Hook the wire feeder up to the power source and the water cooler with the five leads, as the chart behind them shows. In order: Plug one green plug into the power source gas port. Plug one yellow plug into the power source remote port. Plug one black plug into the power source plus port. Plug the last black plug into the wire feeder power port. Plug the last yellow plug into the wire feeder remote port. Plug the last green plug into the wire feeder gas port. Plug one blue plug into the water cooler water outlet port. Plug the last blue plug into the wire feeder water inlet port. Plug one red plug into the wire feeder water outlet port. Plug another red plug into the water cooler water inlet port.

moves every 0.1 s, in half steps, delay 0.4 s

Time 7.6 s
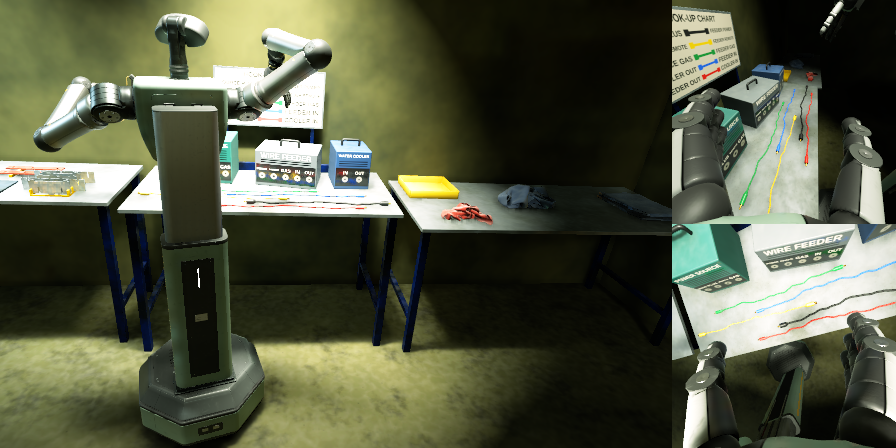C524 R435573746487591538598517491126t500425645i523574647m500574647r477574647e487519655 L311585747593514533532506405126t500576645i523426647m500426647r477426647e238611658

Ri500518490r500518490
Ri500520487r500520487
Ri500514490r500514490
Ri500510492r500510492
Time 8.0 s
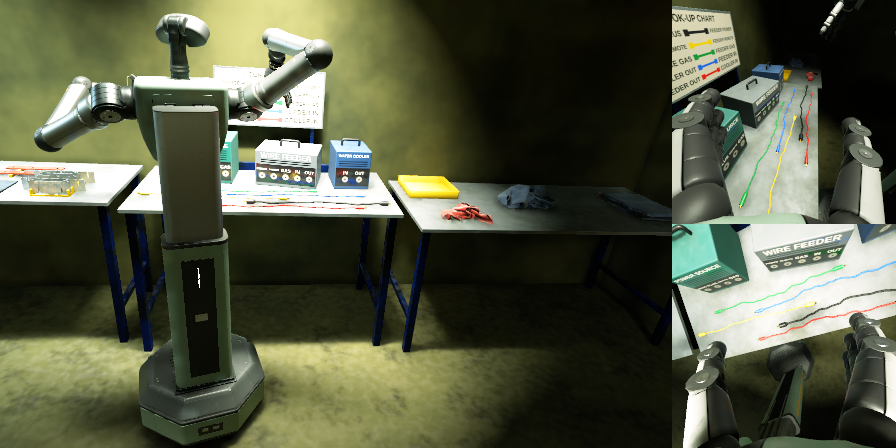C524 R436574747487591538598517491126t500425645i523580644m500574647r477580644e487519655 L311585747593514533532506405126t500576645i523426647m500426647r477426647e238611658

hold
hold
R500500498495540517500t500503500m500498500e531526541
R500500498489580534500t500506500m500494500e542538558
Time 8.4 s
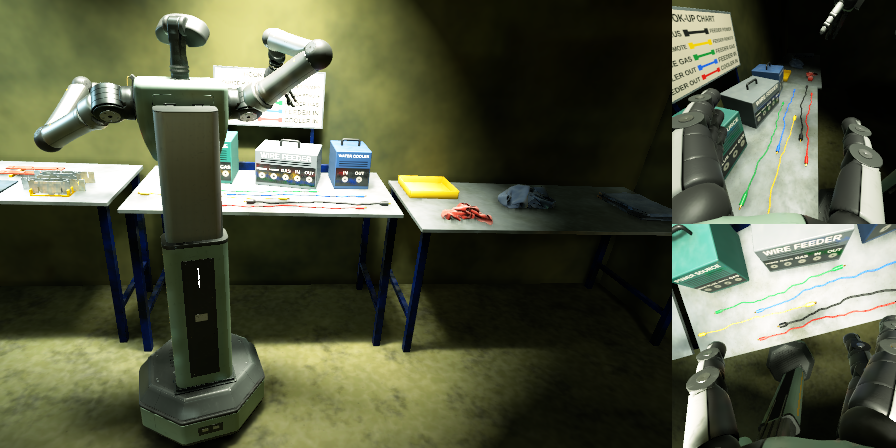C524 R436573746487591538598517491126t500424645i523599632m500574647r477599632e487519655 L312585747593514533532506405126t500576645i523426647m500426647r477426647e238611658

R502500500487592541500t500509500m500491500
R504498497487594541500t500510500m500490500
R499498494486594539500t500510500m500490500
R497498494486592539500t500508500m500490500
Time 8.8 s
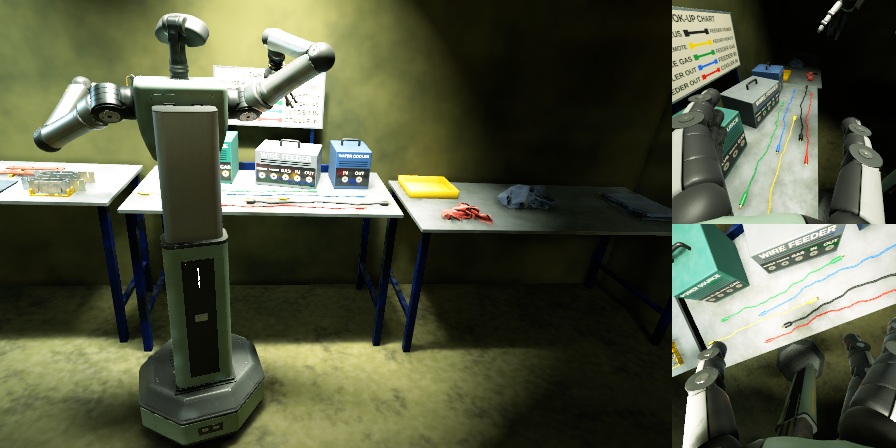C524 R435573746487591539588528463126t500427645i523602629m500571647r477602629e492524661 L311585747593514533532506406126t500576645i523426647m500426647r477426647e238611658

R499498496487592541500t500507499m500489499
R502498498489594540500t500506499m500489499e497496496
R502500500486594539500t500506500m500489500
R502500498487594541500t500507500m500489500e494494501
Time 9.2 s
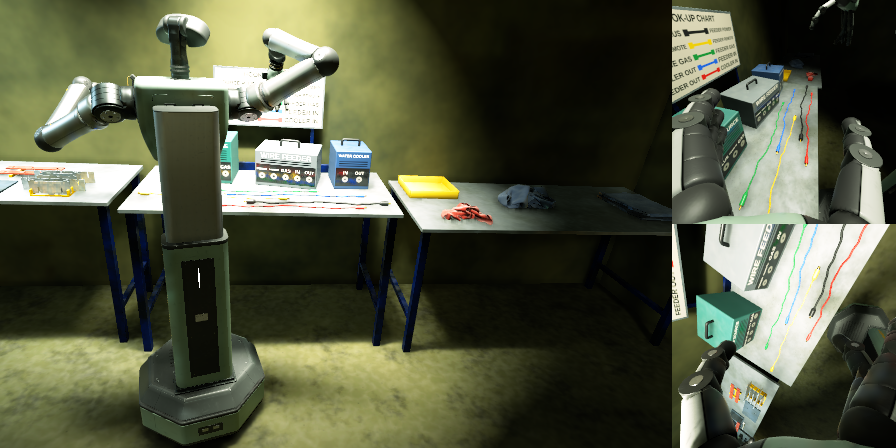C524 R436574746487592538540540418105t500437646i523602629m500560647r477602629e493525662 L312585747593514533532506405126t500576645i523426647m500426647r477426647e238611658

R499500496487594541500t500508500m500489500
R499498496489592540500t500509500m500489500
R500498498487594541500t500509499m500489500
R502498498488588538500t500509500m500488500
